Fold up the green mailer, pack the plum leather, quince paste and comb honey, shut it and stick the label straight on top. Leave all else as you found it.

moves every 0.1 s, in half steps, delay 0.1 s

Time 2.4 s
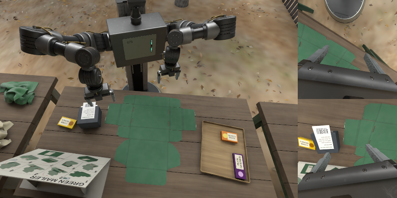C557 R439678356500600500596500527110e383600384 L531689406500600500596500527110e590606419

hold
R500496500 L500498500
R500490500e500490500 L500490500e500490500
R500480500e500480500 L500478500e500478500
R501470502e500468500 L500468500e500468500
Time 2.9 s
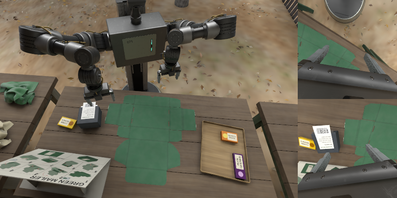C557 R439676356500600500596500527110e383600384 L531688406500600500596500527110e590606419

R501460502e500462500 L500460500e500462500
R500450500e501454502 L500452500e500454503
R500446500e500452503 L501446502e501450504
R498450501e501454502 L500450503e501454502
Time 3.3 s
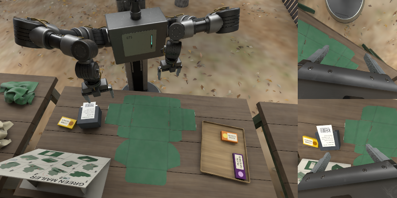C557 R439667356500600500596500527110e384592384 L531679406500600500596500527110e590598420

R500456500e500456500 L500456500e500456500
R500458500e500458500 L500460500e499458498
R500456500e500456500 L500456500e500456500
R500456500e500456500 L500456500e500456500
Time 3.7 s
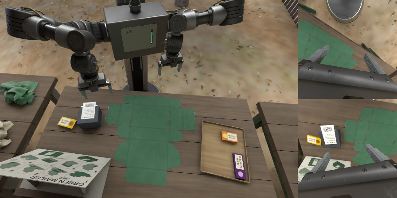C557 R439658356500600500596500527110e384583384 L531670406500600500596500527110e590588420

R500456500e500456500 L500456500e500456500
R500456500e500456500 L500456500e500456500
R500458500e500456500 L500458500e500456500
R500456500e500456500 L500456500e500456500
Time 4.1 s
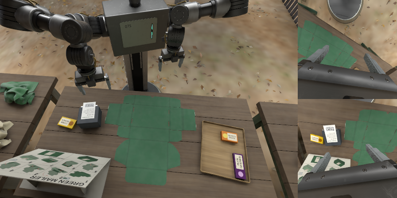C557 R439648356500600500596500527110e384573384 L531660406500600500596500527110e590579420

R501458502e500458500 L501458502e499458498
R501456502e500458500 L500456500e500458500
R500460500e500460500 L500460500e500460500
R500458500e500460500 L500458500e500460500
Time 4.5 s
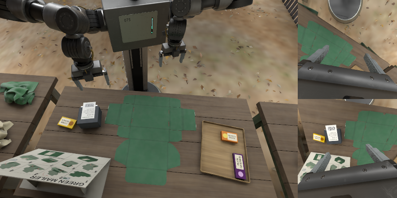C557 R439640356500600500596500527110e384565384 L531652406500600500596500527110e590570420

R500458500e500458500 L500458500e500458500
R498460501e500458500 L500460503e500458500
R498460501e500458500 L500460503e500458500
R500458500e499458498 L500460500e499460498
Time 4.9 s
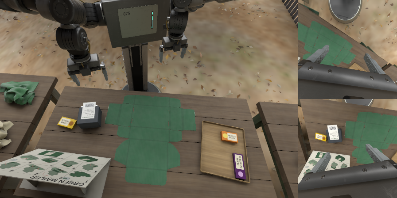C557 R438631356500600500596500527110e384556384 L531643406500600500596500527110e590562420

R500456500e500458500 L500456500e499458498
R500456500e500458500 L500456500e500458500
R500462500e499460498 L500462500e499460498
R501470502e499462496 L500470500e499464493
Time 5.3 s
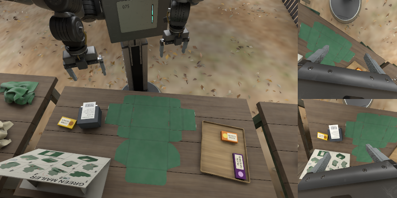C557 R438623356500600500596500527110e384547384 L531634406500600500596500527110e590553420

R500482500e499474496 L500480500e501476494
R500492500
hold
hold
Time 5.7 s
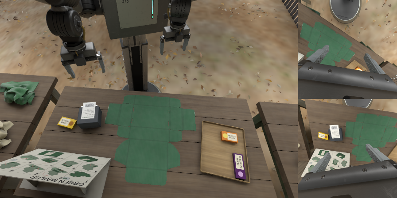C557 R438619356500600500596500527110e383542383 L531631406500600500596500527110e590548419

hold
hold
B500500498
R500500500 B500500492
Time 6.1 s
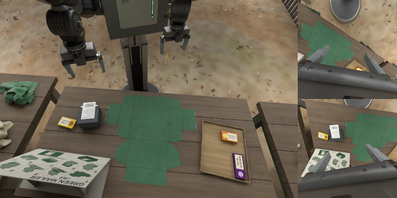C557 R439619356500600500596500527110e383542384 L531631406500600500596500527110e590548419

B501500482
B501500471
B501500462
R496500501 B501500454
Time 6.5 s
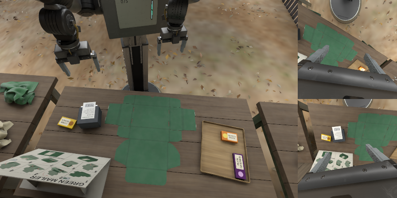C557 R431619359500600500598500520110e379542388 L526631402500600500598500521110e587548414

L496498501 B502500447
R498498501 B502500439
B502500434
B502500429
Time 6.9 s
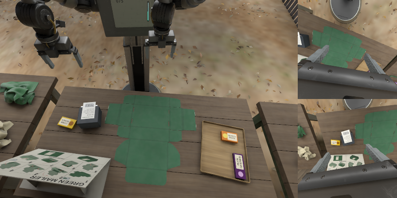C557 R410619368500600500600500504110e365542404 L511631395500600500600500505110e574548397

R497500503 L498500501 B503500424
B503500421
B503500420
B503500419
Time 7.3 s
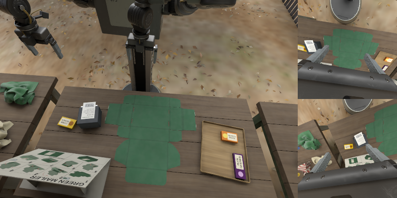C557 R384619385500600500598500481110e349542431 L489631388500600500598500482110e551548376

B503500418
B502500420
B502500423
B502500426
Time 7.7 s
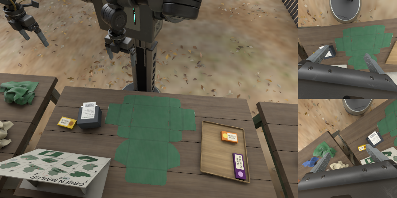C557 R363619409500600500591500458110e339542462 L466631387500600500591500459110e523548360

B503500430
B502500436
B502500444
B502500452
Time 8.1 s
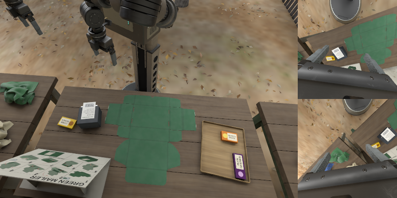C557 R350619433500600500580500440110e337542491 L446631391500600500581500441110e495548353

R503498497 B502500460
B501500468
B501500478
L503500497 B500500487
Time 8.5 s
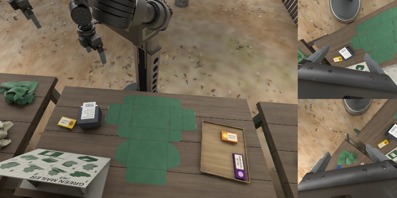C557 R345619447500600500573500432110e339542507 L435631394500600500574500432110e479548351

R503498497 B498500497
B492500505
B483500512
R504498502 B471499518
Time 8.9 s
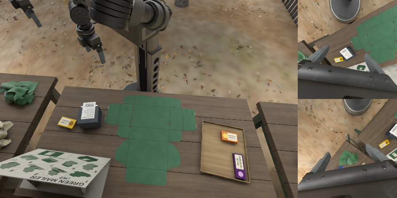C557 R346619449500600500573500431110e341542511 L436631395500600501573500432110e477548352

B461499524
B453499528
R507496505 L507496505 B446498532
B440498537
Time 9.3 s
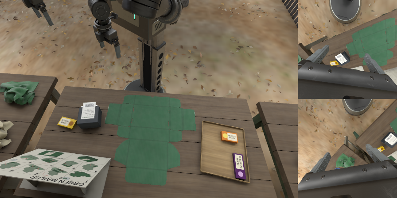C557 R361619453500600500577500437110e350542513 L455631406500600500578500437110e496548364

L502500499 B435497539
B433497539
R503498503 B432497540
B434498537
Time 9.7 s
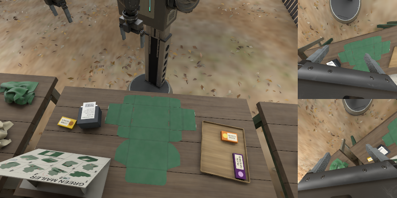C557 R384619460500600500585500447110e365542518 L483631425500600501585500447110e528548387

B436498536
B440498535
B446498533
B455499527
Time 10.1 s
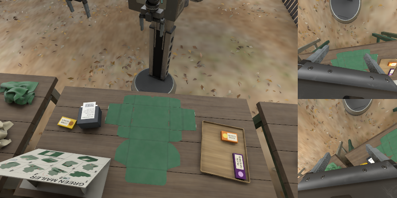C557 R404619471500600500590500456110e379542527 L507631447500600500590500457110e557548415

B462499521
L495502497 B472499516
R493502498 B483499510
B494500504
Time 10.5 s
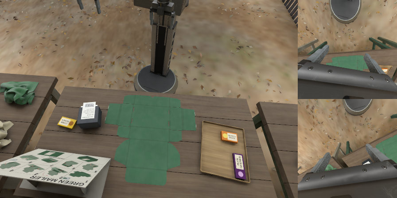C557 R415619478500600500592500462110e388542533 L519631461500600500593500463110e572548434

R495504494 B507500510
B523500527
B538501546
R505504483 B548502560
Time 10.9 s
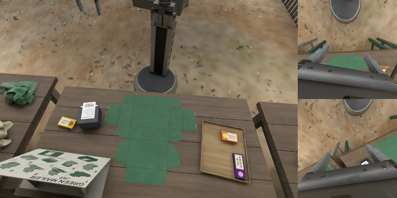C557 R416619469500600499594500466110e387542526 L521630457500600500594500467110e575548433

B553503566
L507502492 B553503565
B548503558
B537502545
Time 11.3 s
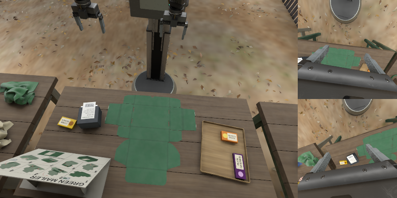C557 R429620426500600501599500485110e389542480 L534631433500600501599500485110e591548423

B524501528
R496496511 L496496511 B510501511
R493496511
hold
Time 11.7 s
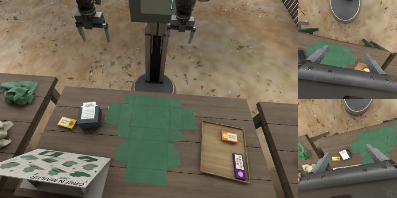C557 R436620411500600501600500492110e394542457 L540631426500600501600500493110e600548420

R498498507
hold
hold
hold
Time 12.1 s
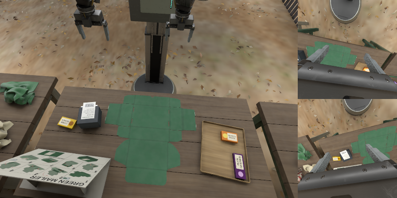C557 R435619413500600500600500492110e393542458 L539631428500600500600500492110e599548420

hold
hold
L498500501 B500500500
L489504493501494504500
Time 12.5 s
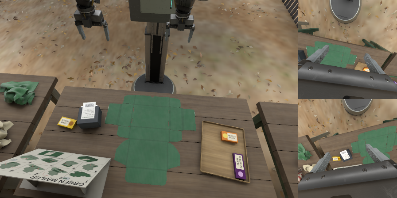C557 R435619413500600500600500492110e393542458 L539631428500600500600500492110e599548420

L469512481504480515500
L443520464506462526500e512540480
L418528443510440538500e515558475
L404534416516420546500e519578469
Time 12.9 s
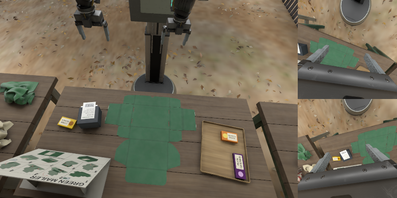C557 R435619413500600500600500492110e393542458 L531634423487599502599513511110e600553417

L402544381521400552500e526600466
L417556346524384555500e529616469
L444572313527368555500e535624477
L488590294528360554500e538630487
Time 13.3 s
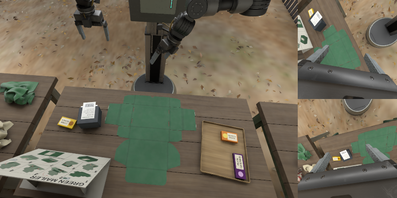C557 R435619413500600500600500492110e393542458 L512644397453588495556534576110e604572410

L537612285529354551500e537634495
L586628297525358547500e539628507
L628640322519364539500e535620515
L655642357514376533500e532606520
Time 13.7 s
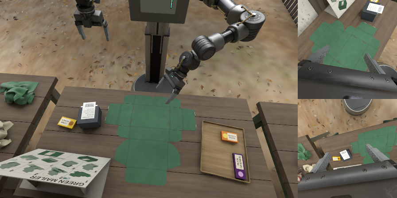C557 R435619413500600500600500492110e393542458 L521668355449575459456517588110e610597409

L656626394507394528500e529588523
L643602428501414520500e523568522
L613576458499436511500e518548519
L569544480498462507500
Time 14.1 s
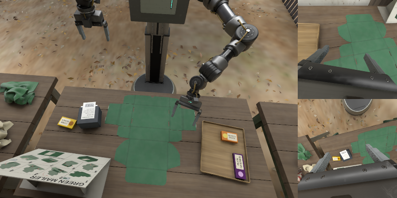C557 R435619413500600500600500492110e393542458 L550692334474572435408501539110e616616413

L529516492
L507502499500496500500
L500500500
hold
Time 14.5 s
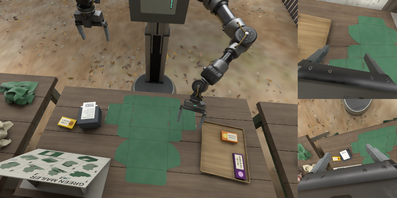C557 R435619413500600500600500492110e393542458 L557695333480571432404500528110e617619414

L500500500
hold
R502502499500496500500
R503504495499492498500
R506506488497486497500
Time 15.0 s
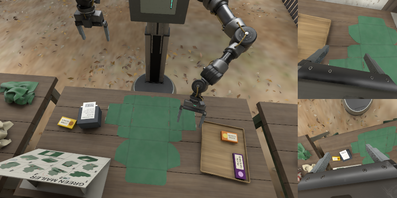C557 R435619413500600500600500493110e393542458 L557696333480571432404500528110e617619414

R509510482497482497500
R512514477495476497500
R515516475493470495500
R519518469492464496500
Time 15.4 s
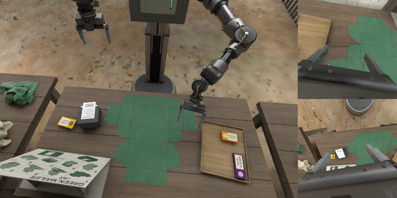C557 R437622409503600497600498508110e393544456 L557696333480571432404500528110e617619414

R520522464491458495500
R521526460489454496500e500528474
R523528458488450494500e497534474
R526530453485446494500e500534474
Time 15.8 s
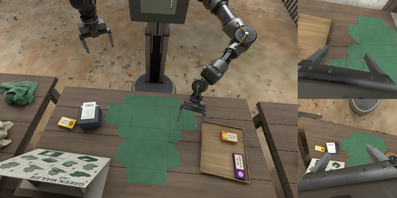C557 R441626401507599492593496538110e394548451 L557695333480571432404500528110e617619414

R528534449483442495500e503532475
R530536448480440498500e503536472
R531538446477438498500e501540473
R530538445476438499500e501542473
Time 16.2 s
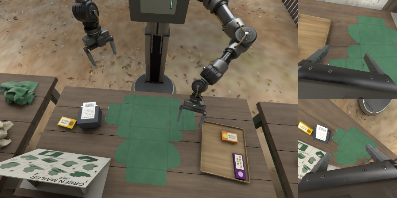C557 R447634391515598485569501572110e395555446 L557695333480571432404500528110e617619414

R530540442473436501500e504542473
R529542441470434504500e504546473
R529544441468436505500e504552473
R528544442468436508500e503556475
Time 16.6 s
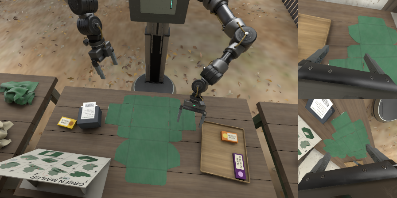C557 R453642379522594475530518594110e395563440 L557696333480571432404500528110e617619414

R525546441465438510500e504556476
R522548441464440513500e504556479
R519550444461440516500e505556481
R516550446461442519500e502562483
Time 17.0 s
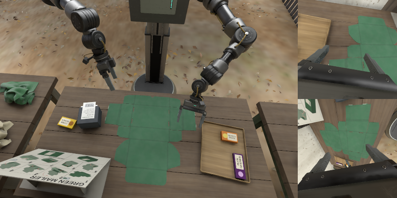C557 R458652366528589465486540590110e397574435 L557696333480571432404500528110e617619414

R513550449462446523500e503564485
R508550450463450525500e506558488
R504552453465452526500e504556492
R499552457466456528500e504558492
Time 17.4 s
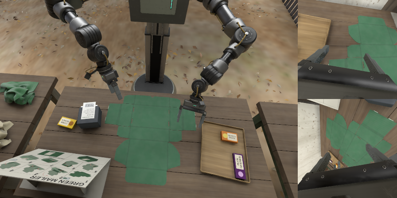C557 R460663356529583453447555565110e398587431 L557696333480571432404500528110e617620414

R497550461467460529500e504556492
R492552465468462534500e505558496
R489552470471464534500e506556498
R489548473474468534500e501550502
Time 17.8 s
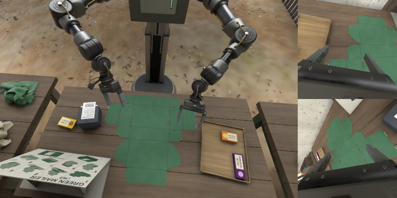C557 R459673348526578443421551533110e399598430 L557696333480571432404500528110e617619414

R484548477476470534500e504550502
R484546480478474533500e507550502
R482544484481476531500e504544505
R483542488484478531500e504540505
